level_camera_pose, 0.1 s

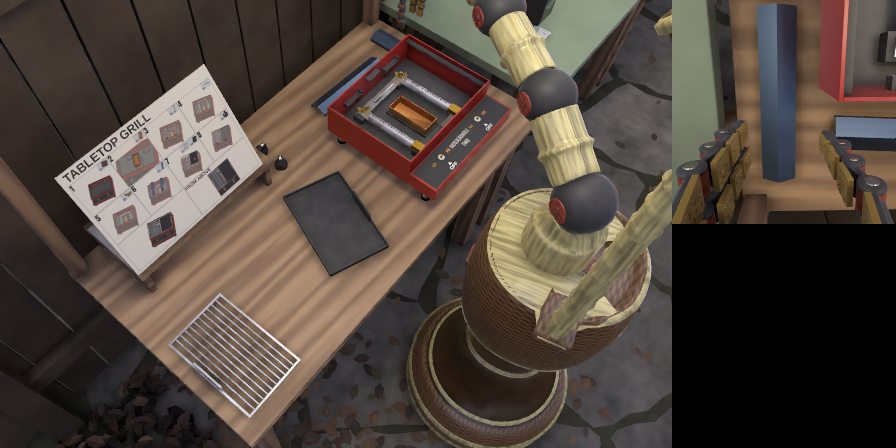R 211 1257 1431, 0 100 -1, -63 -1 -78, 64. Base. Camera 2218, 0 87 50, 100 0 0
R553814608500600499437499422064 B500500500

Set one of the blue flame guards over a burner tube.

R553826611500600500434501425080
